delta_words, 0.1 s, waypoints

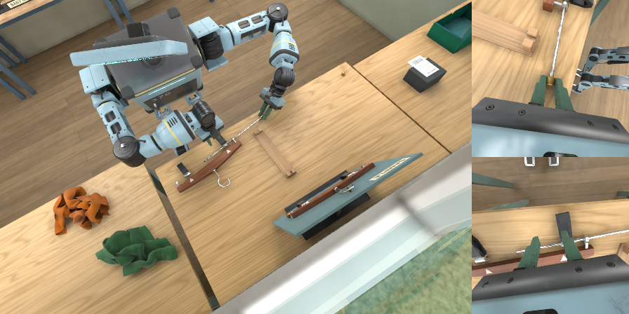R -221 1024 584, 0 100 0, 78 0 63, 41. L 2 1058 720, -49 77 -40, -63 0 77, 17. Base. Camera 1074, -11 90 43, 99 12 0

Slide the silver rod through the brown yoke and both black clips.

R left 41 near 33 tipaway 0 L left 14 near 11 tipaway 0 close 7 B500500500
